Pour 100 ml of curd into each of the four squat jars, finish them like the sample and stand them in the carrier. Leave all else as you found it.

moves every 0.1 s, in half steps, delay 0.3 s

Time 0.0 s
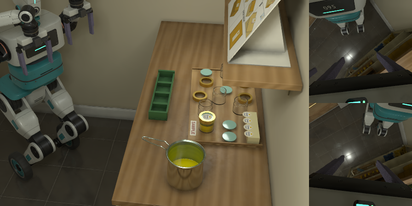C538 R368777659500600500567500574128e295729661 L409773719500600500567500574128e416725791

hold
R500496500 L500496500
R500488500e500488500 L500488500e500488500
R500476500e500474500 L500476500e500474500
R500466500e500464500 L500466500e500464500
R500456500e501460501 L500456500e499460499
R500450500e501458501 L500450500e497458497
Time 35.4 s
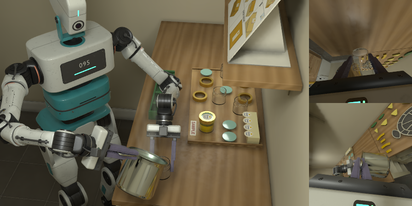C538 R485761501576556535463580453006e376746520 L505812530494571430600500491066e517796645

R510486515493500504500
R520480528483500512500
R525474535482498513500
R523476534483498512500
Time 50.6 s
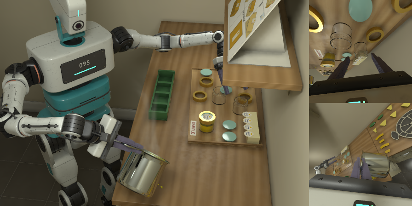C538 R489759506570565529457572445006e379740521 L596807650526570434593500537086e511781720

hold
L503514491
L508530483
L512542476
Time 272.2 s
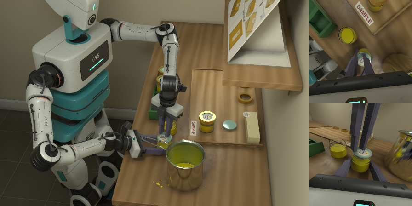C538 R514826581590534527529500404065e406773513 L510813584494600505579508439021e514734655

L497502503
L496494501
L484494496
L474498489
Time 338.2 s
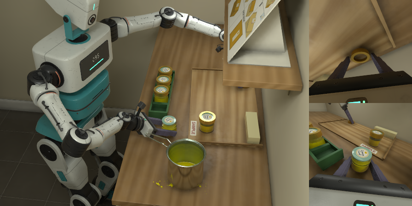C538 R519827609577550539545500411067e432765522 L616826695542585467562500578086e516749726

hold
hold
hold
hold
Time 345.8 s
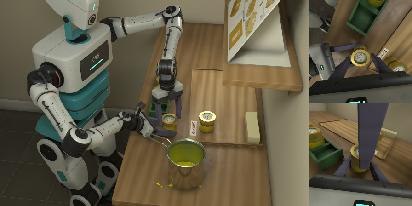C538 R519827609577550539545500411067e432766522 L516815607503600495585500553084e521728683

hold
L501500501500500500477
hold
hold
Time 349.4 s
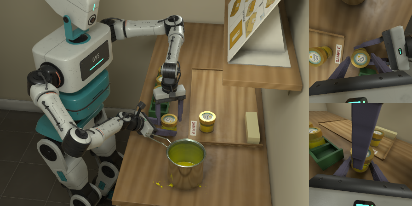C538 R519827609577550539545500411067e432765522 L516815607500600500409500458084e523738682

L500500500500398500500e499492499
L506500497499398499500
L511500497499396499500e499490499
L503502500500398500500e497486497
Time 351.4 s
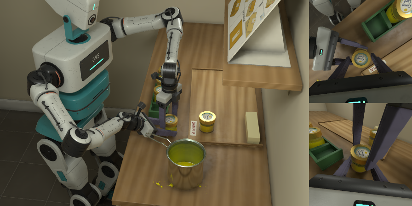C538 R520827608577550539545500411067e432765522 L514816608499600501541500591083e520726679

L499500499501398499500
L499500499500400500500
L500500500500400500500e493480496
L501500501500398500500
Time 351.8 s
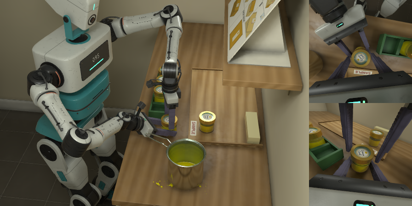C538 R519827609577550539545500411067e432765522 L516815607500600500456500590084e519723678

L500500500500406500500
L500498500499442499500
hold
L500500500500498500500
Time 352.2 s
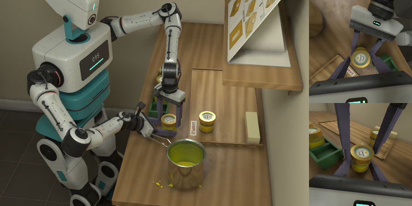C538 R519827609577550539545500411067e432765522 L516815607500600500408500539084e518720677

L500500500501500501477
hold
hold
hold
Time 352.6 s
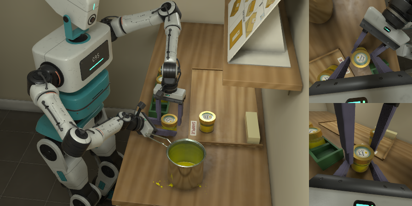C538 R519827609577550539545500411067e432765522 L516815608500600500407500536084e517719677

hold
hold
L500502500499508499500
L500502500499542499500e501504504
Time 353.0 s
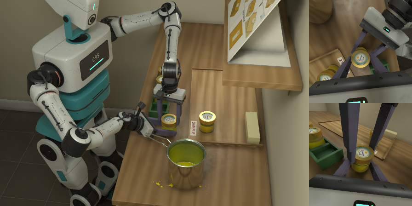C538 R519827609577550539545500411067e432765522 L516815608500600500407500536071e517719677

L500502500500580500500
L501502499500596500500
L501502499500598500500e507516507
L501502499499598499500
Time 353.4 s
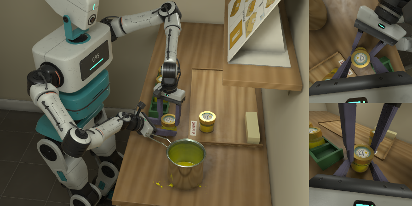C538 R519827609577550539545500411067e432766522 L516815608500600501429500570070e518721677

L501502499497600500500e506514506
L501502499499600501500
L503502497500598500500
L503502497500598500500e504514504
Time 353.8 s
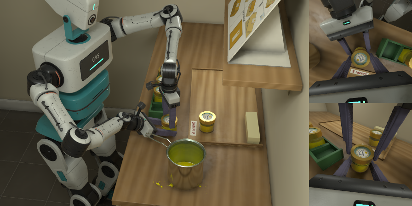C538 R519827609577550539545500411067e432765522 L516815608500600500486500599070e519724679

L503502497499600501500
L501502499499600501500
L501502496499600501500e504514501
L501502496499600501500
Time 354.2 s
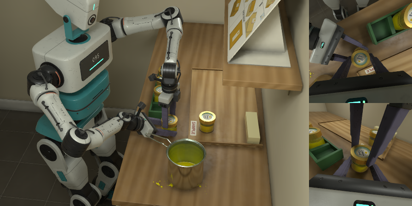C538 R519827609577550539545501411067e432765522 L516816608500600501558500582070e521727680

L501502496497598500500
L500502497499598501500e503510503
L499502496499600501500
L499502496499600501500
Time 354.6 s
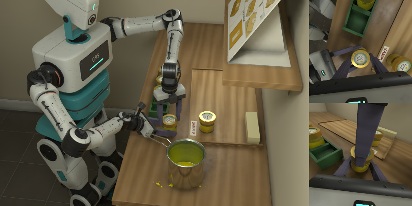C538 R519827609577550539545500411067e432765522 L516816608500600500599500511070e521731681

L499502496499600501500e501510501
L497502497499600501500
L497502497500592500500
L497502497501556501500
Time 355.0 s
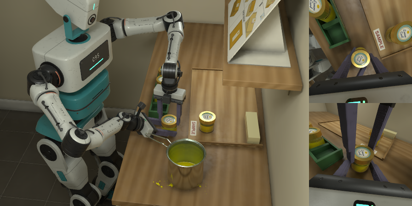C538 R519827609577550539545500411067e432765522 L516816608501600500585500448070e522732681

L497502497500520503500
hold
hold
hold
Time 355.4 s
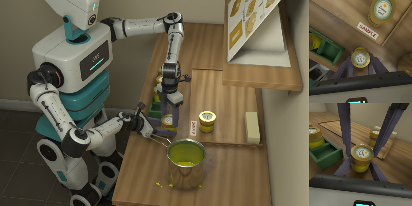C538 R519827609577550539545501411067e432766522 L516816608500600500555500416070e522734681

L496502499501514501500
L496502499501528501500e500500497
L496502499501532501500
L496502499501532501500
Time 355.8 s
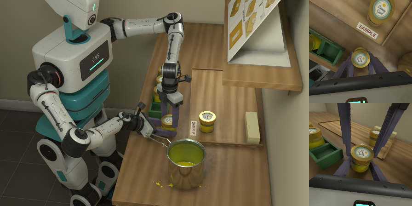C538 R519827609577550539545501411067e432766522 L516816608501600500551500414070e522734681

L496502499500534503500
L496502499500534503500
L496502499501532501500e499496496
L496502499501532501500
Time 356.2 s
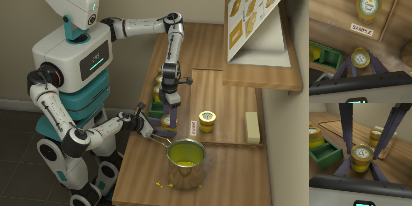C538 R519827609577550539545501411067e432766522 L516816608501600500528500404070e522735682

L496502499501534501500
L497502500501534501500
L497502500501534501500
R500500500500500500500 L500500500500500500500
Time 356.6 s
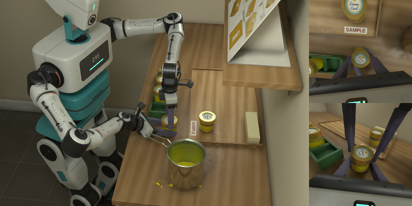C538 R519827609578550538544501410067e432766522 L516816608500600500502500400070e522735681

hold
hold
hold
hold
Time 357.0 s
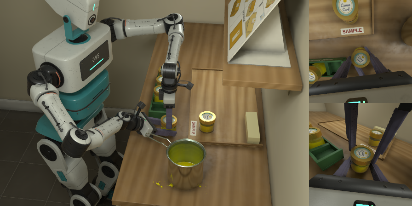C538 R519827609577550539545500411066e432766522 L516816608500600500497500400070e523736682

hold
hold
hold
R500500497500504500522
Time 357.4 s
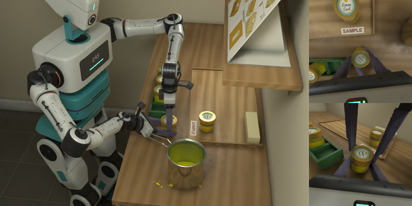C538 R519827609577550539545500411066e432766522 L516816608500600500497500400070e523736681

hold
hold
hold
hold
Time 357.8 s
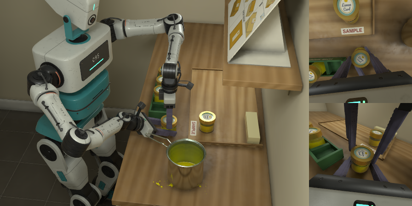C538 R519827609577550539545500411066e432765522 L516816608500600500498500400070e523736681

hold
hold
hold
hold
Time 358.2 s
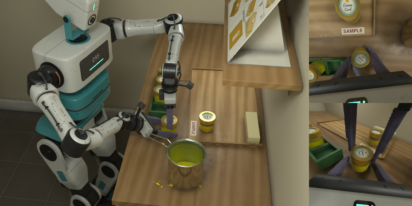C538 R519827609578550538543500410088e432766522 L516816607500600500500500400070e523736682

hold
hold
R493496496 L500488500
R481488490 L500472500
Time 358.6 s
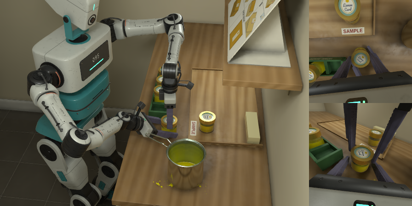C538 R519827609578550538543500410088e432766522 L516816607500600500500500400070e523736682

R464476482 L499452501
R451468475 L497440506500496500500
R444464474 L492446517500486500500e495468520
R444464474 L485464536500476500500e496472535
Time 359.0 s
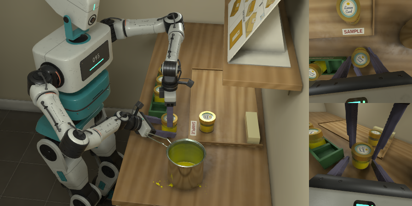C538 R514824607578550538543500410088e428764519 L516810608500600500500500400070e522733682

R444464474 L483478550500468500500e498482548
R444464474 L481482554501464501500e497484550
R453470477 L480488553501464501500
R464476482 L481494551500466500500
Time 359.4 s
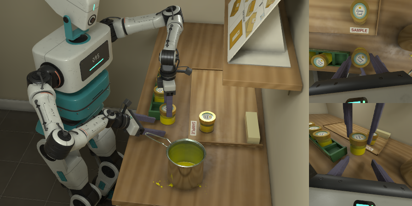C538 R502816601578550538543500410088e416758512 L514802615501600499517499401070e521728690

R477486489 L481498551501466501500
L483498550501466501500
L483500550501466501500
L481500551500466500500
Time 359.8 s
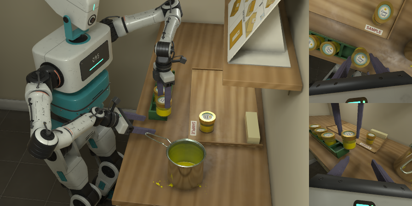C538 R493810597578550538543500410088e406753509 L509800626501600499543499410070e520726701

L485500544500470500500
L489502531501478501500
L493502519501488501500e493492516
Le496492504
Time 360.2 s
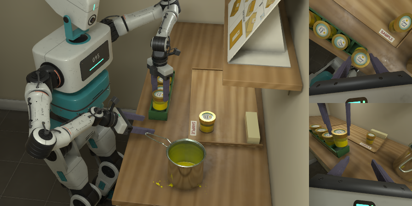C538 R493810597578550538543500410088e406753509 L505801638501600499566499424070e518727711

hold
L499498499500500500500
hold
hold
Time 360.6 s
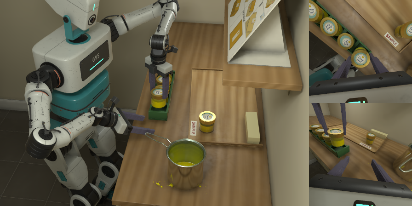C538 R493810596578550538543500410088e406753509 L505801639500600500568500427070e518726713

hold
hold
hold
hold
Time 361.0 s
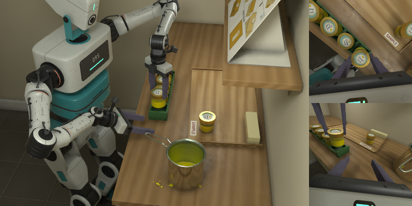C538 R493811596578550538543500410088e406753509 L505801639500600500568500427070e518726713

hold
L503510503
L504520507
L503526506
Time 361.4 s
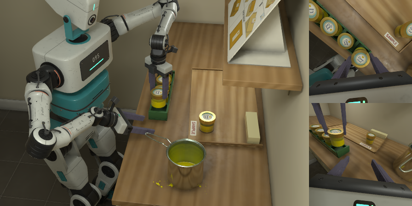C538 R493810596578550538543500410088e406753509 L505801639500600500568500427070e518726713

L501526501
L500528500
L499530499
L500530500
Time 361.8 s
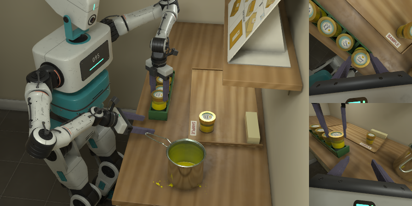C538 R493810597578550538543500410088e406753509 L505807640500600500568500427070e518729714

L500524500
L500514500
hold
hold
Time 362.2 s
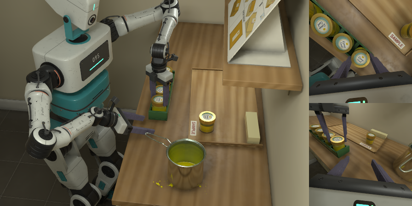C538 R493810596578550538543500410088e406753509 L505814640500600500568500427070e519732713

L500500500500500500512
hold
hold
hold
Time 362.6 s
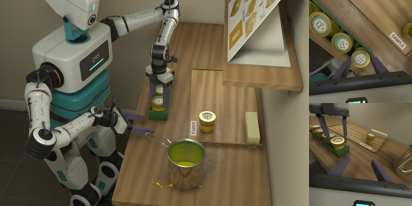C538 R493810596578550538543500410088e406753509 L505814640500600500568500427070e519732713

hold
hold
hold
hold
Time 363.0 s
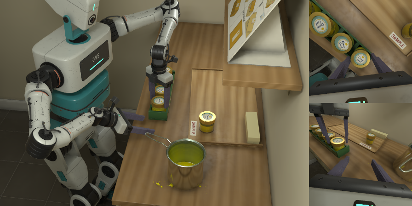C538 R493811596578550538543500410088e406753509 L505814640500600500568500427082e519732713

L500484500
L499466501
L500456506
L502454513500500500460e488476519
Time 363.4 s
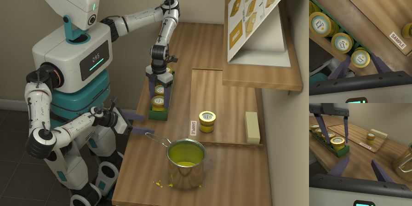C538 R493811596578550538543500410088e406753509 L505813640500600500568500427082e519732713

L505468535500500500460
L507488559500500500460
L508500575
L511502580501500501460
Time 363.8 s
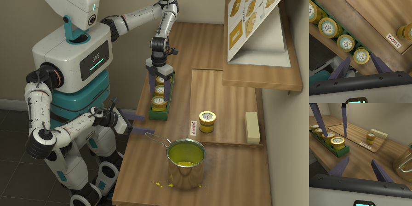C538 R493811596578550538543500410088e406753509 L506804644501600500568499427082e516728718

L511504580503500500460
L510504582503500500460
L511504583500500500460
L511504580500500500463
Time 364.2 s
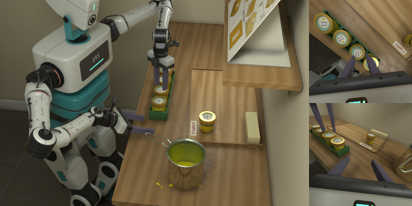C538 R493810596578550538543500410088e406753509 L508804663500600499568499427042e508734737

L508510569
L508516555
L505524532
L502528510
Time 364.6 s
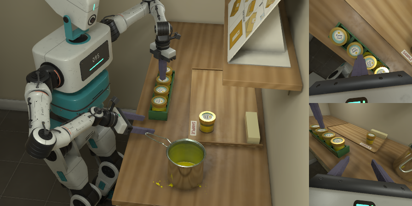C538 R493810597578550538543500410088e406753509 L510805678500600499568499427000e494743752

L500522500
L500510500
L500506500
L500506500
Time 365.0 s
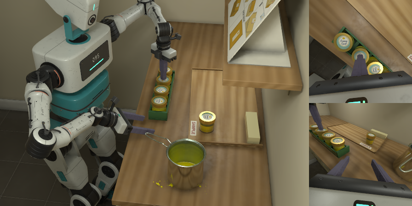C538 R493811596578550538543500410088e406753509 L511810683500600499568500427000e490746755

R500500500 L500506500
L500508500
hold
hold
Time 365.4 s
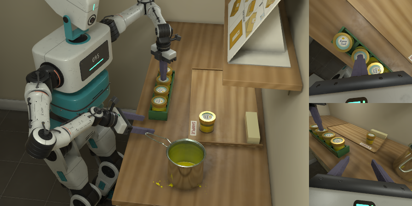C538 R493810596578550538543500410088e406753509 L511811683500600500568499427000e490746755

hold
hold
hold
hold
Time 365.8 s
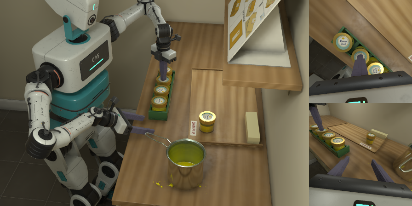C538 R493810596578550538543500410088e406753509 L511811683500600500568499427000e490746755

hold
hold
hold
hold
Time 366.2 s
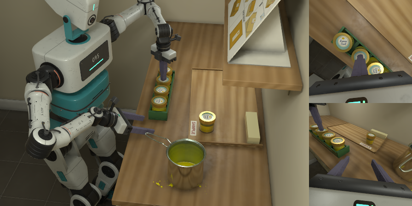C538 R493810596578550538543500410088e406753509 L511811683500600500568499427000e490746755

hold
hold
hold
hold
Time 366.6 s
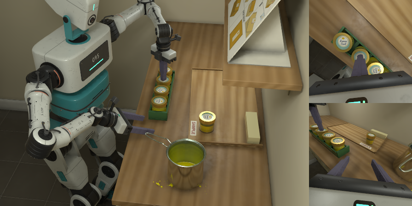C538 R493810596578550538543500410088e406753509 L511811683500600500568499427000e490746755

L500496500
L500480500
L501458499
L504446499500500500540
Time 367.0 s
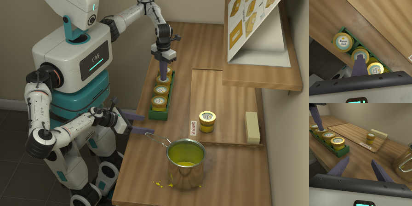C538 R493810596578550538543500410088e406753509 L511811683500600500568500427000e490746755

L513440498500500500540
L520436497500500500540
L524436495500500500540
L525440497500500500540e517472483
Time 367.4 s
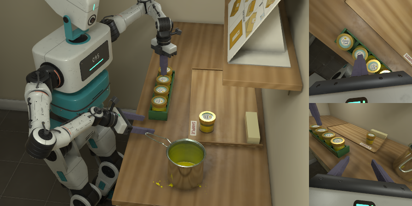C538 R493810596578550538543500410088e406753509 L513798682500600499568499427008e491744754

L521452498501500501540e514472486
L516468498501500499540
L507484498501500499531
hold
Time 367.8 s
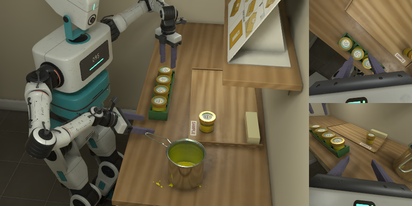C538 R493810596578550538543500410088e406753509 L518786682500600500568500427089e495739751

hold
hold
hold
hold
